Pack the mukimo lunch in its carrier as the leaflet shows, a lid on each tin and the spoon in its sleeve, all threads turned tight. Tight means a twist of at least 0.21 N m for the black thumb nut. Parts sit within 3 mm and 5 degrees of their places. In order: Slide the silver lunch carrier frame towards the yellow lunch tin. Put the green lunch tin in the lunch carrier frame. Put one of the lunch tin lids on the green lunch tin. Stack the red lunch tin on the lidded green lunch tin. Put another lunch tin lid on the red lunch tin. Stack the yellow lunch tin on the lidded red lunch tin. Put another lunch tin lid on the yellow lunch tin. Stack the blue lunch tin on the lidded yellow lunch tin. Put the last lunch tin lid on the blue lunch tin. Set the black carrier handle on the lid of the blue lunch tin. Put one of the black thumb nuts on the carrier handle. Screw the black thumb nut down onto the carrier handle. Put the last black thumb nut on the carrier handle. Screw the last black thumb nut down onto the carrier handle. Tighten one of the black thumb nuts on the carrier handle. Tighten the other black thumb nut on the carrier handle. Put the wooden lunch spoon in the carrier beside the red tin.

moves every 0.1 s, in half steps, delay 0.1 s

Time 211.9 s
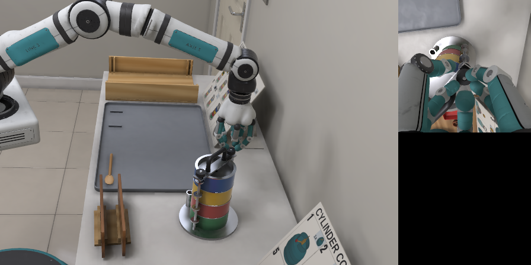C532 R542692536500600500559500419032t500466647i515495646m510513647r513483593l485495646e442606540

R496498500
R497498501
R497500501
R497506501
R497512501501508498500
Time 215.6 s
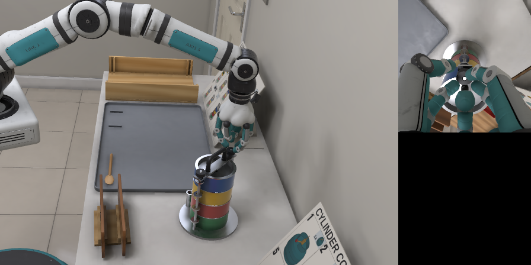C532 R542692536500600500507500400033t500466647i516495647m511515646r513483593l485495646e442606539

R497506501500420500500m499499500
R498512499500464500500
R498510499500518500500
R497506501500570500500i500501500m500500501
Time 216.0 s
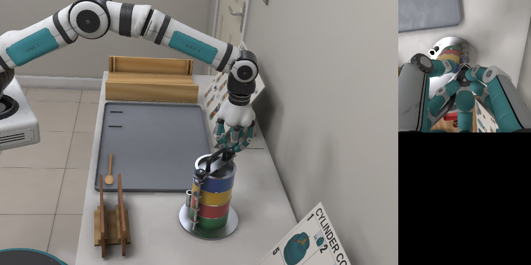C532 R542693536500600500559500420032t500466647i515494647m509513646r513483593l485495646e442606539

R497506501500600500500l500500501
R496506500500610500500i500503499m499501502l500498501
R496506500500612500500m499502502l501497501
R496508500500612500500m498503502l501496501
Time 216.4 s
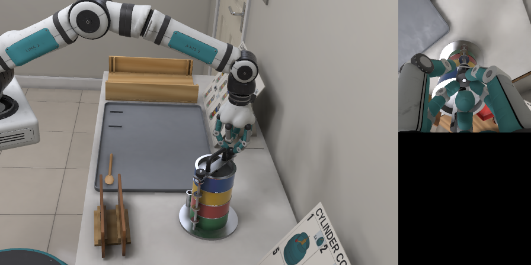C532 R542693536500600500501500400031t500466647i515495647m510512646r513483593l484496647e442606540

R497506501502604501500i500499500m498505502l502496501
R497500501502566501500
R497494501500518500500i500498501m500502499l500501499
R497492501500460500500l499503498
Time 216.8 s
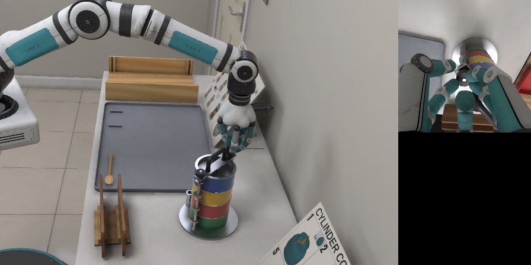C532 R542693536500600500439500421031t500466647i515496646m509513648r513483593l485493648e443606539

R497492501500416500500m502499498l498504498
R496496500500398500500m501499500l499501500
R496496500500394500500
R497498501500392500500l500499501
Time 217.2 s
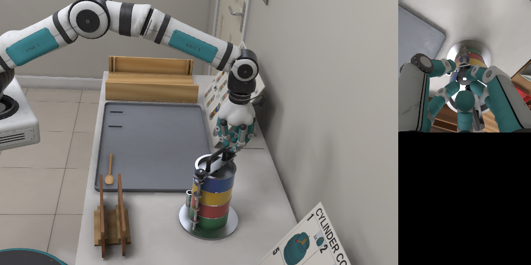C532 R541692536500600500483500401032t500466647i515495647m510514646r513483593l484497646e442606540

R498498499500392500500
R498504499500412500500
R498510499500454500500
R497512501500506500500
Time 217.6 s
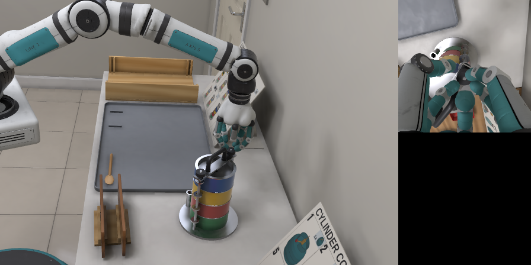C532 R541692536500600500555500416032t500466647i515495647m510513647r513483593l484496647e442606540

R497508501500560500500i501500500l500499500
R496508500500596500500l501498500
R497508498502610501500i503502501l502496500
R497506501502612501500i504502501m499500500l502495500
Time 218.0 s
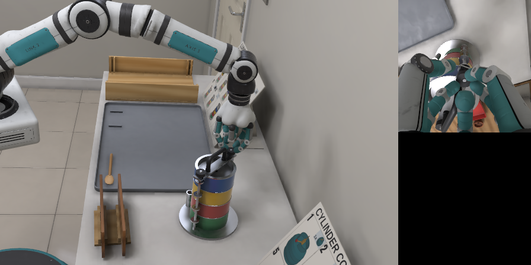C532 R542693536501600500525500403032t500466647i515494646m510513647r513483593l484497646e442606540

R497506501500610500500i504503502l502494501
R497506501499608502500m499500500
R497500501500574500500i504501503
R498494499
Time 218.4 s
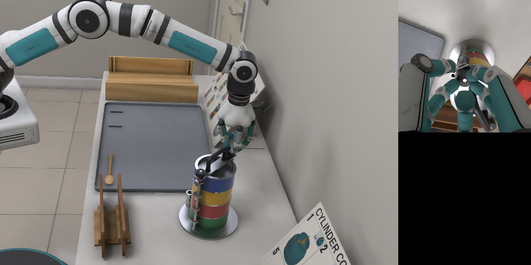C532 R541693536500600500448500414032t500466647i516496646m509514647r513483593l486493647e443606539

R497492498500472500500i499498500m500499500l498504500
R497492498500424500500i496497498
R497494501500400500500i497498498l499504499
R497496501500392500500i499500499
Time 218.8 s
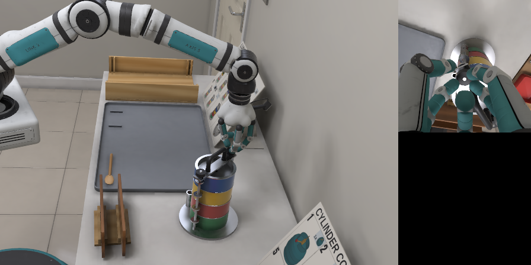C532 R541692536500600500461500408032t500466647i516495647m509513647r513483593l485495647e442606539

R497498501500392500500
R497498501500392500500
R497502501500406500500
R498508499500446500500
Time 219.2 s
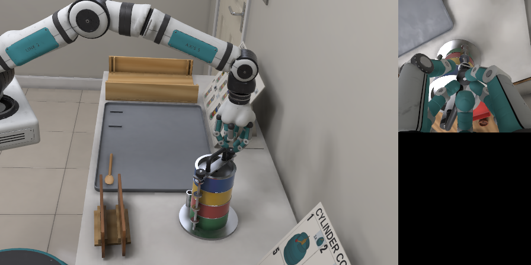C532 R541692536500600500539500408032t500466647i515495646m509513647r513483593l485496646e442606539

R498512499500494500500
R497508501500550500500
R497508501500592500500m501501500l500499501
R497508501500608500500m500503500
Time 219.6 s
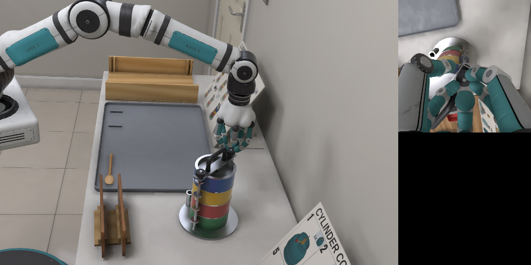C532 R542693536500600500546500411031t500466647i515495646m510512646r513483593l484496646e442606539

R497508501500610500500m500504501l500496502
R497508501500610500500m499505501l500495502
R498508499500610500500i501501501m499504502l499493502
R498502499500584500500m499502502l498491502
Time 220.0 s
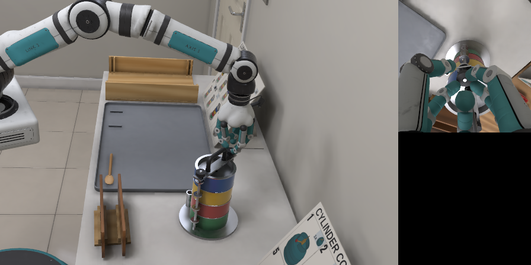C532 R541693536500600500470500405033t500466647i516495647m510515647r513483593l485497646e443606540

R498494499500540500500
R498492499501484498500i499500500m500496499l499502500
R496490500501432498500
R496492500500402500500
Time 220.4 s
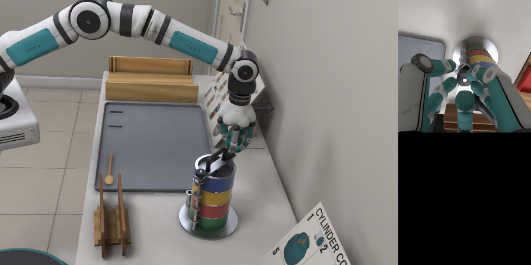C532 R542693536500600500443500418033t500466647i516495647m509516648r513483593l484490648e442606539

R497496501500392500500
R498500499500392500500
R498500499500392500500
R497500501500400500500
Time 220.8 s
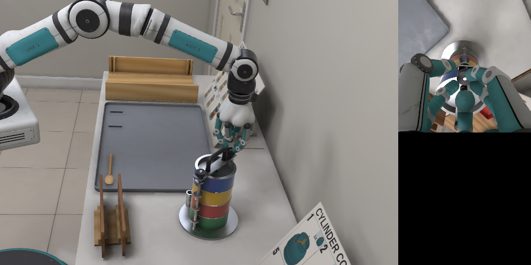C532 R541692536500600500515500401032t500466647i515495647m509513647r513483593l484495647e442606539

R497498501500436500500
R497498501500476500500
hold
hold
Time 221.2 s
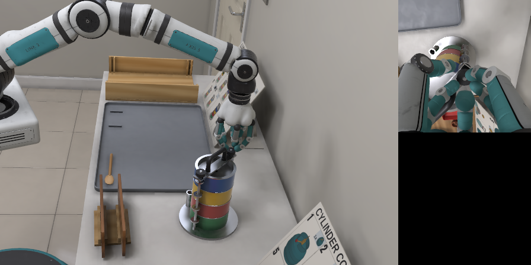C532 R541692536500600500560500420032t500466647i515495647m509513647r513483593l484495647e442606539

R498506499
R498512499500508500500
R497510501500544500500
R496508500500586500500i502500500m501500499l501499499
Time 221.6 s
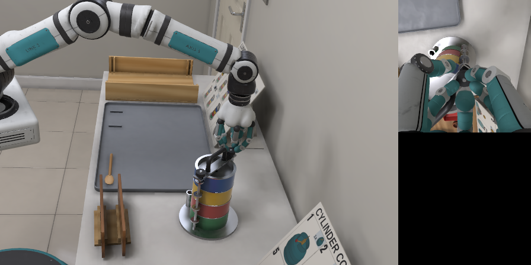C532 R542693536500600500555500417032t500466647i514494647m509513647r513483593l484496647e443606539

R496508500500606500500i503501500
R497506498500610500500i504502500l502496499
R497506501500610500500l503496500
R497506501500610500500i504503502m499500501l503495500
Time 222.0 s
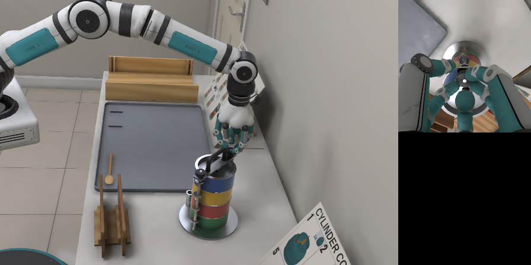C532 R541693536500600500482500402032t500466647i516495646m510513646r513483593l484495646e442606539

R497502501502588501500i503503503m499500502l502496501
R498494499502548501500
R498490499500496500500i496498499m499500500l498503500
R497492501500440500500i495497498l497506500
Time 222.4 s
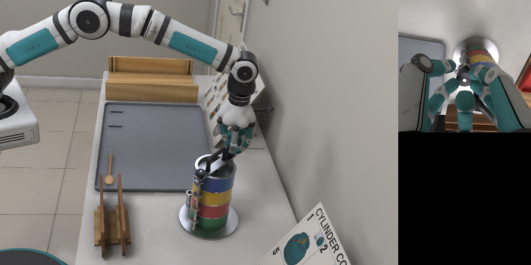C532 R542693536500600500438500422032t500466647i519498649m510513648r513483593l486492647e442606539

R497492501500404500500l498504500
R497496501500394500500i499500499l500501500
R497498501500392500500l501498500
R496498500500392500500
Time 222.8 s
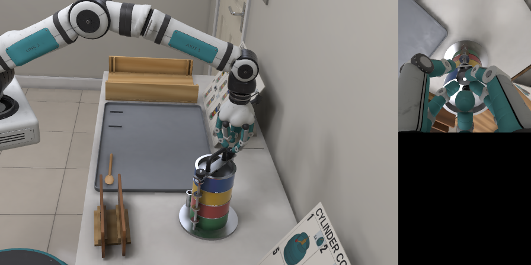C532 R542692536500600500501500400031t500466647i515495646m509513647r513483593l484496647e442606539

R497500498500394500500
R498506499501428498500
R498512499
R497510501500530500500
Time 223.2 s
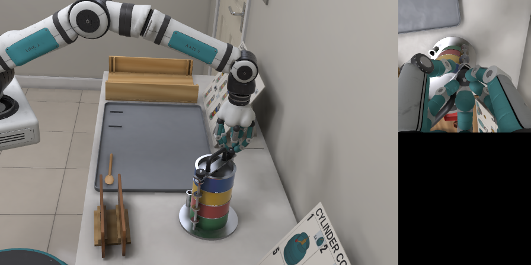C532 R542693536500600500559500419031t500466647i515495646m509513647r513483593l485495647e442606539

R497508501499580502500m501501500l500501500
R497508501500604500500i501500501
R497508501500610500500m500502501
R498508499500610500500i502500502m499503501l500498501
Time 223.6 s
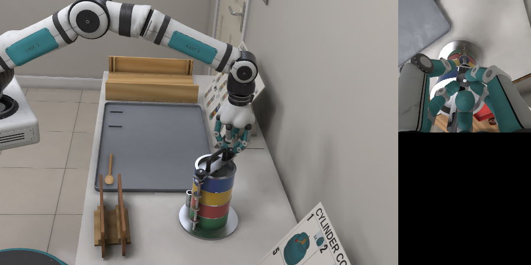C532 R541693536501600500507500400032t500466647i515495646m510513646r513483593l484496646e442606540

R498508499500610500500i503501502m498503501l500497501
R497506498500598500500i504501503m498503502l501496502
R496498500502558501500
R496494500502508501500
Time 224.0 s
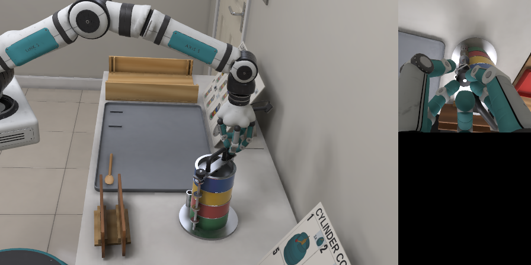C532 R542693536500600500440500420032t500466647i515495647m509515647r513483593l485495647e442606540

R498494499500452500500i500499498m501497498l500501498
R498494499498412499500i500498498m502496497l500502498
R497494501500394500500i498499498m501498498
R497496501500392500500
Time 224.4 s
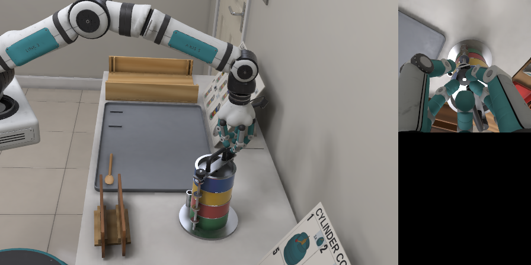C532 R542692536500600500477500403031t500466647i516495646m510512646r513483593l485494646e442606539

R498498499500392500500m500501501
R498500499500392500500
R497504501500420500500
R496512500500464500500
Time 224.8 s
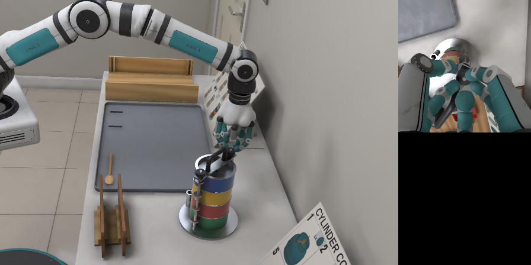C532 R542693536500600500553500415032t500466647i515495646m510513646r513483593l485495646e442606539

R497512501500520500500
R497508501500570500500
R497506501500600500500i501501501m499502501l499501501
R496506500502610501500m498503501l499500501
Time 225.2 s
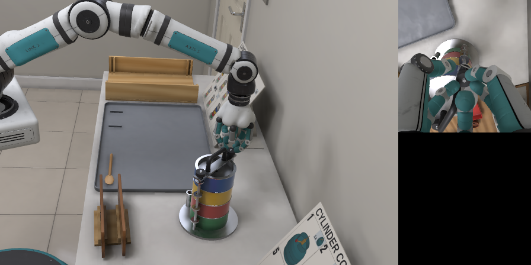C532 R542693536500600500531500405032t500466647i515494646m510512646r513483593l484496646e443606540

R496506500502610501500i502502501m497504502l500499502
R497506498500610500500m496505502l500497502
R496506500500604500500m495506502l500496502
R497500501500566500500i499499500l499494502
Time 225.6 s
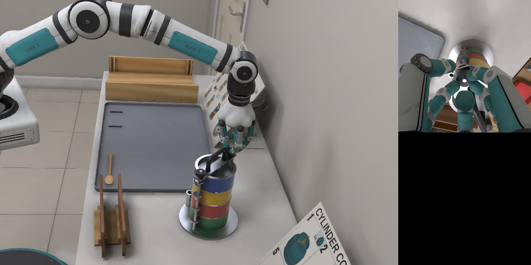C532 R542693536500600500454500411033t500466647i517496647m508516648r513483593l485496647e442606539

R498494499500518500500
R498492499500462500500i498499499m503495498l499500499
R497492501500418500500m504495498l498504498
R497494501500396500500l500504498
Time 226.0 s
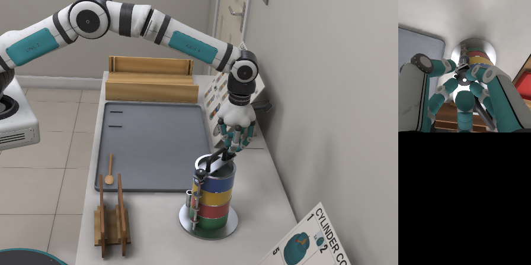C532 R542693536500600500455500410032t500466647i515495647m507515647r513483593l485493647e442606539

R497496501500392500500l500501500
R497498498500392500500
R498500499500392500500
R498502499500412500500
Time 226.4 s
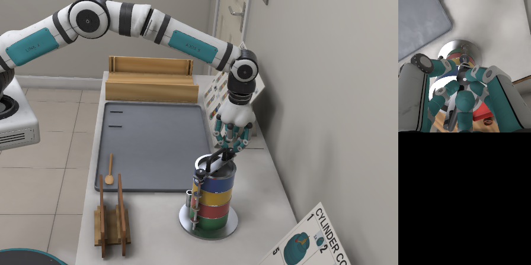C532 R541692536500600500533500406032t500466647i515495646m510513646r513483593l484495647e442606539

R497510501500454500500
R497512501500508500500
R497508501500562500500
R497508501500596500500i501500501l501498500
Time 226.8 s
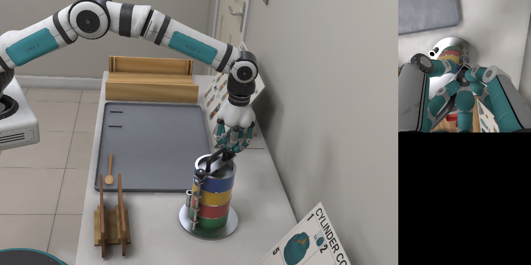C532 R541693536500600500550500414032t500466647i515495646m510513646r513483593l484496647e443606539

R497508501500608500500i502501501l501497500
R498508499500610500500i503502502m499500501l501495500
R498508499500610500500m498500501l502494500
R497506501500608500500i504502502l502494501
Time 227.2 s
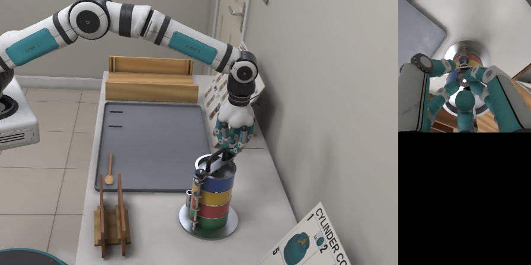C532 R542693536500600500476500403032t500466647i515495646m509513647r513483593l484495646e443606539

R497502501500576500500
R496494500500530500500i500499500m501500499l499504500
R496492500502472501500m501501499l498509499
R496492500500424500500l498507499
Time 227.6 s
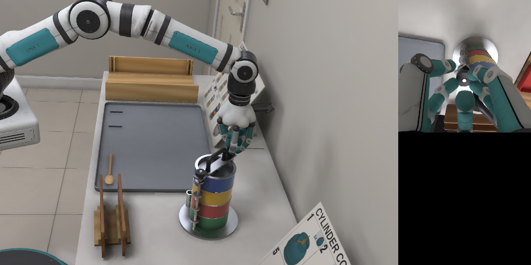C532 R542693536500600500440500420031t500466647i517496648m509513647r513483593l485493647e442606540

R497494501500400500500l500501500
R497496501500392500500l500497500
R498498499500392500500l501497500
R498500499500392500500
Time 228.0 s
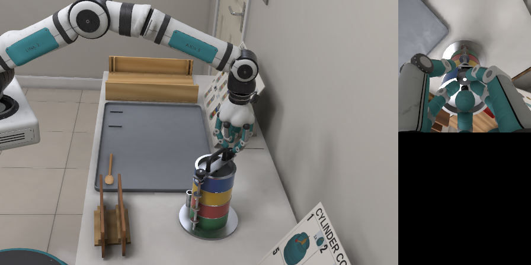C532 R541692536500600500509500400032t500466647i516495647m510513646r513483593l484496647e442606540

R497502501500404500500
R497508501500444500500
R497512501500496500500
R498508499500552500500
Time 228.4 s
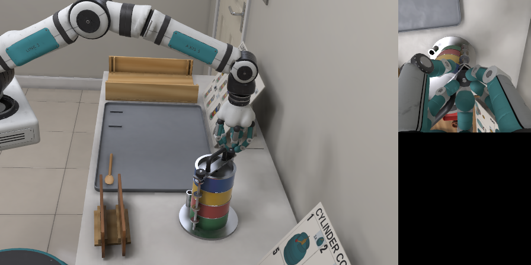C532 R542694536500600500559500419032t500466647i515495647m510513646r513483593l485495646e442606540

R498506499500590500500m499500501
R498506499500608500500l500498501
R497506501500612500500i501502500m497499502
R496506500500610500500i501503499m497500502l500496502
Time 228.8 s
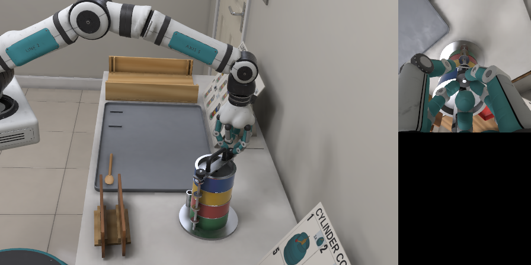C532 R542694536500600500499500400032t500466647i515494647m510513647r513483593l484496646e443606540

R496506500500610500500
R497504501502584501500m498502500l501496501
R496496502502540501500
R496494502500482500500
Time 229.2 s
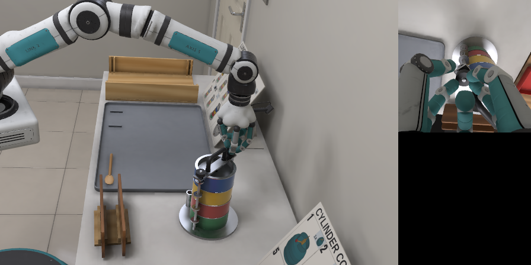C532 R542693535500600500438500422031t500466647i516497646m509512648r513483593l485494648e443606539

R497492501501430498500i500498501m502501498l500503498
R498492499501402498500l500504498
R497496498500394500500m503498498
R497498501500392500500m501500500l499500500
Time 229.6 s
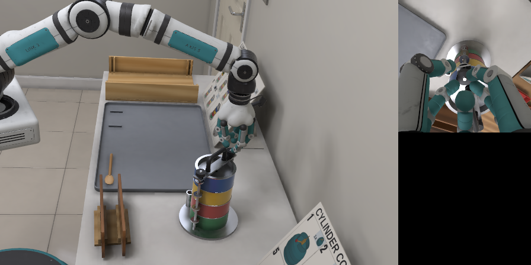C532 R542692536500600500486500401032t500466647i516495647m510513646r513483593l485495646e442606539

R497500501500392500500i499500500m500500501
R497500501500400500500
R497498501500436500500
Rm499500500
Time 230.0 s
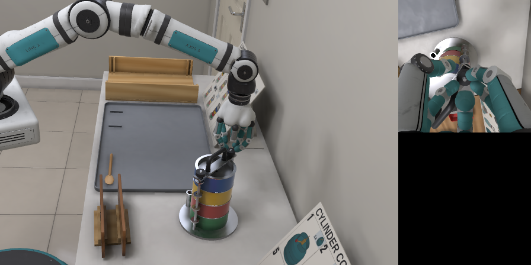C532 R541693536500600500556500417032t500466647i515495647m510513647r513483593l484495646e442606539

R498498499
hold
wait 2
R497506501
R497512501500506500500
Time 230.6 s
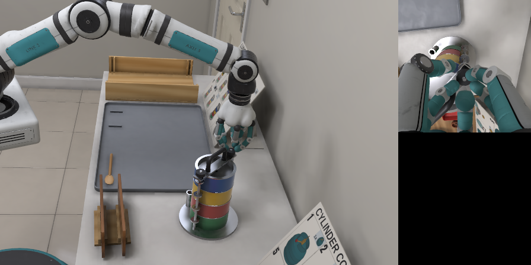C532 R542693536500600500560500420032t500466647i515495647m510513647r513483593l484495646e442606539

R497510501500544500500
R497508498500586500500i501499500
R497508498500604500500i502500501l501498501
R496508500500608500500i503500501l502497501
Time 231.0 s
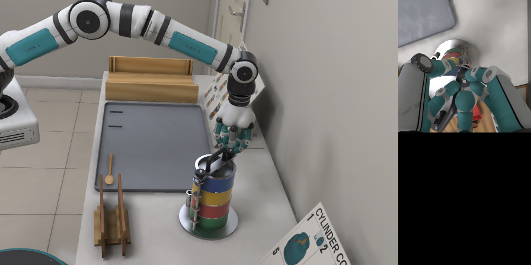C532 R542694536500600500532500405032t500466647i515495646m510513647r513483593l484496646e443606539

R497506501500610500500i503501502m499500500l502496502
R497508501500610500500i503501502
R498504499500590500500m498499500l501495502
R498498499500548500500
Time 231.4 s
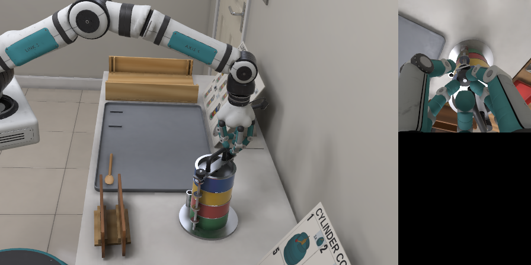C532 R541693536501600500454500411032t500466647i516495647m510513647r513483593l486495647e442606539

R498494499500494500500
R498494499500440500500i498499499m501500500l497501499
R498494499500406500500l492503500
R496494500500394500500l498503498
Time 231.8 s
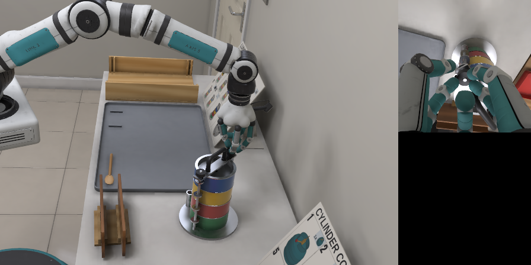C532 R542693536500600500446500416031t500466647i518496648m508513647r513483593l486492648e442606539

R496496500500392500500
R497498501500392500500l503500499
R498500499500394500500
R498506499500428500500
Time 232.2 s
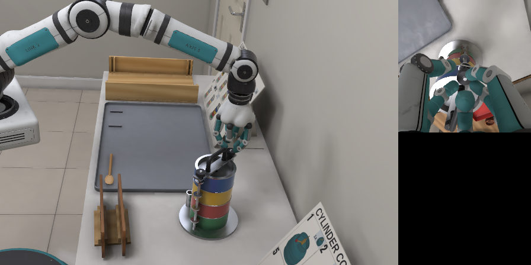C532 R541692536500600500531500405032t500466647i516495647m509513647r513483593l484495646e442606539

R498512499
R497510501500530500500
R497508501500580500500i500501500m501501501
R497508501500604500500i500502500m500503501l500499501
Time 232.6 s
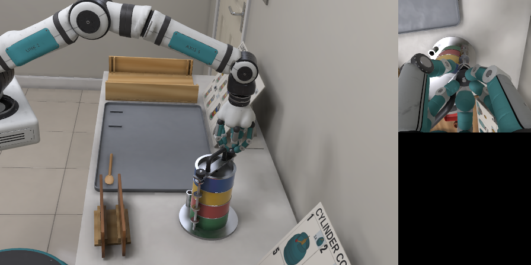C532 R542694536500600500552500414031t500466647i515494647m510512646r513483593l484496646e443606539

R497508501500610500500m500505501l501497501
R497508501500610500500i500502499m499506502l501496502
R497508501502610501500m499507502l501495502
R497504501500598500500m499505502l500493502
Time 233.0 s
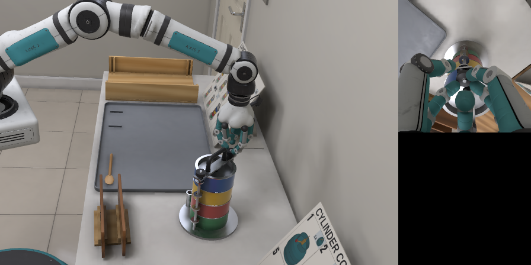C532 R542694536500600500477500403032t500466647i516496647m509514647r513483593l485497646e443606540

R498498499500558500500
R498492499500508500500i499499501m501495499l498499500
R498490499501452498500i500498501l497503499
R497490498501410498500l498504498
